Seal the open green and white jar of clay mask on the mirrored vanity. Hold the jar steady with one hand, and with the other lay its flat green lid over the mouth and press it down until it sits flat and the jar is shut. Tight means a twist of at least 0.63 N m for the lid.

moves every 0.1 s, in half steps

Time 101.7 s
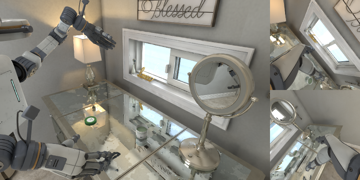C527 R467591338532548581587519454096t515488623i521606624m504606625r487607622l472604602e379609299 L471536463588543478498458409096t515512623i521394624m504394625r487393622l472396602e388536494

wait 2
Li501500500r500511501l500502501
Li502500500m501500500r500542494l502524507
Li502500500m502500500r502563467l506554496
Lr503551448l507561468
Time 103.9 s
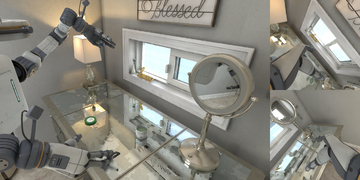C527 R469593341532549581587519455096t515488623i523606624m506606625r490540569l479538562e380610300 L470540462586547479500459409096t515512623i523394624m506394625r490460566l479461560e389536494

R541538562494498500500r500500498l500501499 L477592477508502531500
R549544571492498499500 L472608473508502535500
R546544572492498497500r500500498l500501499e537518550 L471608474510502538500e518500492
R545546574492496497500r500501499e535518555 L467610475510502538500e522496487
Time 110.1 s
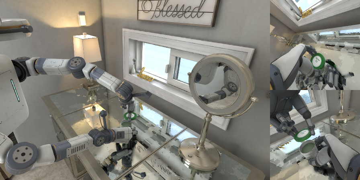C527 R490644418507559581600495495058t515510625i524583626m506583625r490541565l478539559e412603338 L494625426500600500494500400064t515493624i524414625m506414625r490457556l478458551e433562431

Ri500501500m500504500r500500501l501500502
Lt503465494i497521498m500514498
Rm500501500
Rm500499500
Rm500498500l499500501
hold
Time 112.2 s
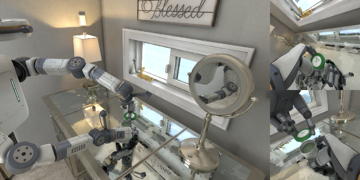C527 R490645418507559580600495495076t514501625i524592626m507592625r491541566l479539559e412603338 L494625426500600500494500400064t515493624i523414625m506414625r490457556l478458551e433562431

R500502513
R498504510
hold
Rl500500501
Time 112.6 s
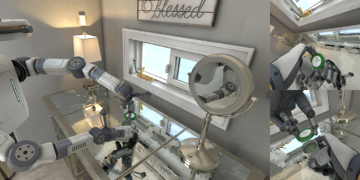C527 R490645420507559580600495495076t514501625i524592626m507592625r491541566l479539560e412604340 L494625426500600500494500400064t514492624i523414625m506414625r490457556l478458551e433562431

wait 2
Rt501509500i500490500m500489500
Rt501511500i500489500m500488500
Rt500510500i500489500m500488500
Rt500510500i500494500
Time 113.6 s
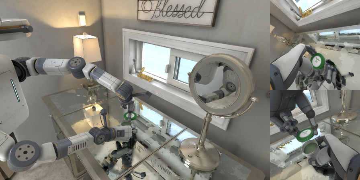C527 R490645420507559581600495494055t515511624i523582625m506580625r491541565l479539559e412604340 L494626426500600500494500400064t514493624i523414625m506414625r490457556l478458551e433562431

Rt504544488r499500497
Rt504545486i498474495m499476493r499500497l501501497
hold
Rr500500497l500500498
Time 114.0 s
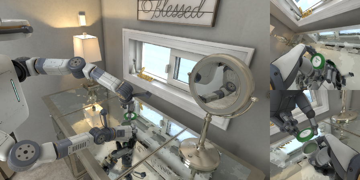C527 R490644420507559581600495495054t515512625i524581625m506579625r490540561l479540555e412604340 L494626426500600500494500400064t514493624i523414625m506414625r490457556l478458551e433562431

Ri498476495r500501497l500500498
Rt503542488i498477496m500479494l500500498 L496504499
Rt503539490i498478497m500480495r500501497l500501498 L487512495
Rt502537490i499479497m499481495l500501498 L481520493
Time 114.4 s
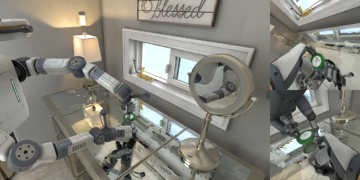C527 R490645420507559581600495495054t516512625i524582625m507579625r490541558l479540552e412604340 L492627425500600500494500400064t514493624i523414625m506414625r490457556l478458551e433562433

Rt502535491i499480497m499482495r500501498 L481526493
Rt502534492i498481497m499483496l500501499 L483528494
Ri498481497r500501499 L489526496
L494522498500498500500
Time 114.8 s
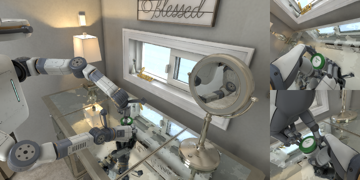C527 R490645420507559581600495495054t515511625i524582625m507579625r490542556l479541551e412604340 L489633424500600500494500400064t514493624i523414625m506414625r490457556l478458551e434563435

Rt502536492m499482496r499501499 L498518499
L500514500
L500512500
L502508501500514500500
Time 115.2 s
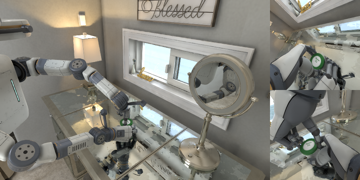C527 R490644420507558581600495494054t515512625i524582625m507579625r490543556l478542551e412604340 L489635424500600500494500400064t513493624i523414625m506414625r490457556l478458551e434565434

L502508501500544500500e500484547
Rt502537491i498480497m499481495 L501506503500572500500e495472577
L501506503499592502500t505464494
L501508503499604502500
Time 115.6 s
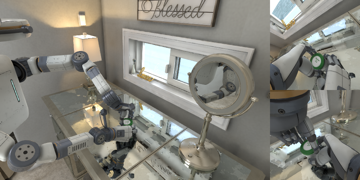C527 R490644420507558581600495494054t516512625i523582625m506579625r490543556l478542551e412604340 L489635424500600500442500419064t514493624i523414625m506414625r490457556l478458551e433559447

L499508502500612500500
L498506499500608500500t504462492i499522497m501515497
L500506500500592500500t503460492e469510580
L500506500500570500500
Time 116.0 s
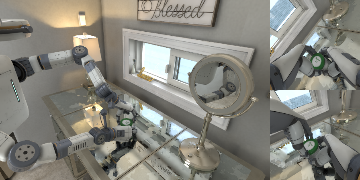C527 R490644420507558581600495494054t515511625i523582625m506579625r490543556l478542551e412604340 L489636424500600500403500478064t515493624i524415625m506415625r490457556l478458551e427556465

L500504500498538499500t503461492
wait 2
Lt502462493i498521498m500514498
Lt501477498i499513499m500508499
Rt501538490i499479496 L500500500502496501500t500496500i500502500m500502500
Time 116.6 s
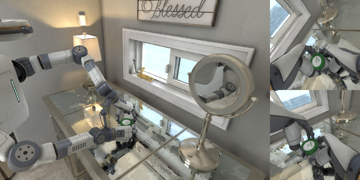C527 R490644420507558581600495494054t515511625i523582625m506579625r490543556l478542551e412604340 L489636424500600500401500487064t515493624i524414625m506415625r490457556l478458551e425557469

L499496502502490501500t500502500i500498500m500498500
L500494500500480500500t500504500i500497500m500497500
L500492500498462499500t500508500i500493500m500493500r500501502l500501501
L500494500499438502500t501508500i499491500m500492500r500503503
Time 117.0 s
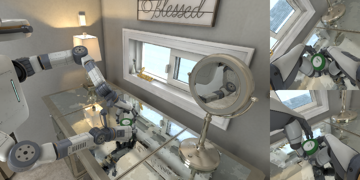C527 R490644420507558581600495494054t515511625i524581625m506579625r490543556l478542551e412604340 L489634425501600500404500471073t515498624i524410625m506411625r490458556l478459551e426557467

L500498500499420502500t500503500i499496500m500495500r500502506l500501504
Rt502537491i498480497 L501498498500416500500t500499500m500499500r500501504
L502498501500414500500r500500503l501501506
L500500500500414500500t500498500r500499504
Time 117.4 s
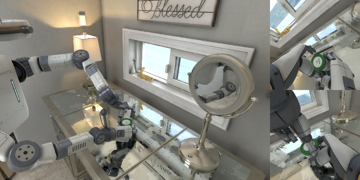C527 R490644420507558581600496494054t515511625i524581625m506579625r490543556l478542551e412604340 L489634425500600500440500420081t515501624i523406625m506406625r490460561l478460555e432560453

L501502498500418500500r500500504l501501504
L503506499499424502500r500500502l500500502
L502508501499440502500r500500502l500500501
L500506500502468501500
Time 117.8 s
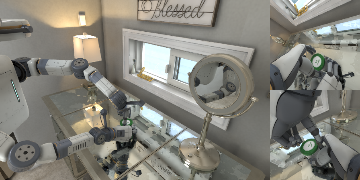C527 R490644420507558581600496494054t515511625i524581625m506579625r490543556l478542551e412604340 L489635424500600499491499400079t515500624i523406625m506406625r490460565l479461559e434567437

hold
hold
hold
hold
L499502502t500491500i500509500m500510500
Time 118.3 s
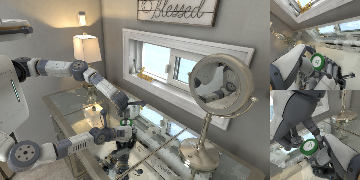C527 R490644420507558581600495494054t515511625i524581625m506579625r490543556l478542551e412604340 L489635424500600500494500400079t515500624i523406625m506406625r490460566l479461559e434567435

Lt500488500i500512500m500512500
L499502502t500489500i500511500m500512500
Lt500493500i500501500m500502500
Lt501474498i499509500m500509498r500500497l500500498
L500502500500504500500t502457492i499517499m500517496
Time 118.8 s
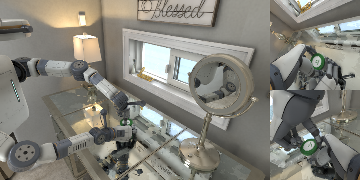C527 R490644421507558581600495495054t515511625i524581625m506579625r490543556l478542551e412604340 L489635424500600500494500400066t515495624i524414625m506414625r490460566l479461559e434567436

L500502500500530500500t503453489i498521498m500521495r500500497l501500497
L501502503500560500500t503452488i498524497m500524495r500500497
L501504503500586500500m500524494r500500497l501499498
L501506503500606500500r500500497l501499498
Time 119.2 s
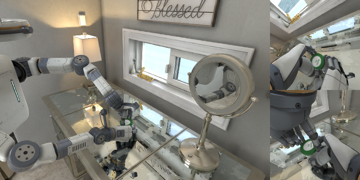C527 R490644421507558581600495494054t515511625i523581625m506579625r490543556l478542551e412604340 L489636424500600500456500410064t516493625i524415626m506415625r490460561l479460556e433563447

L499506502500612500500t502452487r500500497l500500498e474464595
L499504502500610500500l500500498
L499504502500598500500t502453488r500499497l500500498
L500504500500580500500
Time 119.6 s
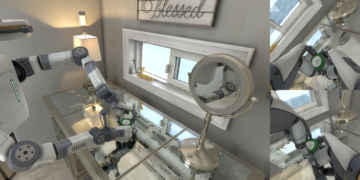C527 R490644421507558581600495494054t515511625i523581625m506579625r490543556l478542551e412604340 L489636424500600500405500468064t516493625i524415626m506415625r491460558l479460553e427557465

L500504500501546498500t501456489i498521497m500522495l500499498
Lt501458491i498520498m500521496r499499499
L501504503500504500500t501460491m500520496
Lt501461492i499519498r499499499l500499499
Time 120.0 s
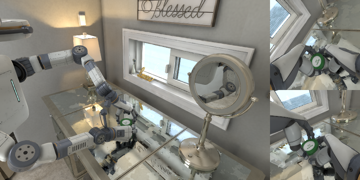C527 R490644421507558581600495494054t515511625i523581625m506579625r490543556l478542551e412604340 L489636424500600500401500488064t516493625i524415626m506414625r490458557l479459551e425557469

Lm500519496r500499499
Lt500470496i499514499m500515498
L499502502502496501500t500490500i499505500m500505500
L499498502502492501500t500501500i499499500m500499500r500501501l500501501
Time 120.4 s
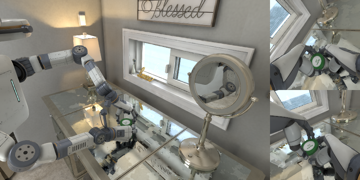C527 R490644421507558581600495494054t515511625i523581625m506579625r490543556l478542551e412604340 L489636425500600500401500487065t516493625i525414626m507414625r490457556l478458551e425557469

L499496502500482500500t500503500i499497500m500497500
L499492502500468500500t500505500i499495500m500496500
L500494500500446500500t500510499i499489500m500490500r500501504l501502502
L503496499500426500500t500506500m500493500l501501505
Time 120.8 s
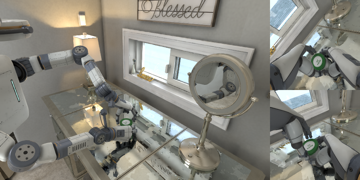C527 R490644421507558581600495495054t515511625i524581625m506579625r490543556l478542551e412604340 L489634425500600500407500462077t516500625i523407626m507408626r490459558l478460552e427557465

L501500498500416500500t499502500i500498500m500498500r500499505l501501505
L501500498500414500500t499498500i500504500r500500505
L500498500499414502500r500501505
L500500500499414502500l500500502
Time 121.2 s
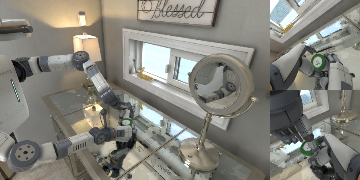C527 R490644421507558581600495495054t515511625i524581625m506579625r490543556l478542551e412604340 L489634425500600500449500414080t515501624i523406626m507406626r490460564l479461557e432561450

L500506500500422500500t500499500
L500510500500434500500l500500502
L502508501500460500500
hold
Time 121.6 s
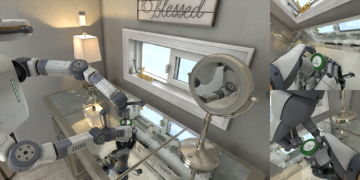C527 R490644421507558581600495495054t515511625i524581625m506579625r490543556l478542551e412604340 L488636424500600500494500400080t515501624i523407626m507406626r490460566l479461559e434567436

hold
hold
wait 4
Lt500488500i500510500m500511500
Lm500512500
